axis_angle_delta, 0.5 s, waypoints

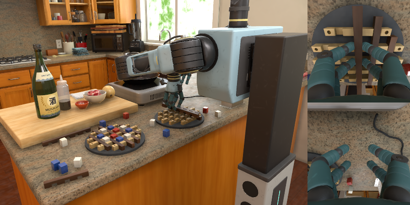R 534 -235 119, -1 0 -100, 3 -100 0, 34, tips 19 -25 131, 19 25 131, -19 25 131, -19 -25 131. L 395 -34 55, -1 -1 -100, 2 -100 1, 8, tips 19 11 130, 19 -13 130, -19 -12 130, -19 12 130. Base. Camera -427 784 469, 73 -61 -32, -65 -76 -2

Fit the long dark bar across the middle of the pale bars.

right position: 0.0 0.0 0.0; rotation: -0.99 -0.10 0.04 0.1; gripper: 3.4; thumb: 0.0 0.0 0.0; index: 0.0 0.0 0.0; middle: 0.0 -0.1 -0.1; ring: 0.0 0.0 0.0
left position: 0.0 0.1 -1.1; rotation: 0.37 -0.19 -0.91 1.2; gripper: 0.0; thumb: 0.0 -1.3 -0.6; index: 0.0 2.2 -1.1; middle: 0.0 2.1 -1.1; ring: 0.0 -2.1 -1.0
base: 0.0 0.0 0.0
